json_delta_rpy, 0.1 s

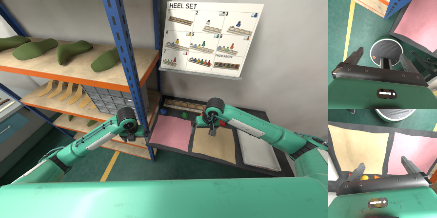R 444 -234 156, 0 0 -100, 0 100 0, 110. L 398 144 155, 0 0 -100, 0 -100 0, 110. Base. Camera 132 -4 730, 65 -1 -76, -2 -100 0

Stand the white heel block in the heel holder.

{"left": {"position": {"x": 0.1, "y": 0.3, "z": -0.4}}, "base": {"forward": 2.5, "left": -11.5, "turn_left": 1.6}}
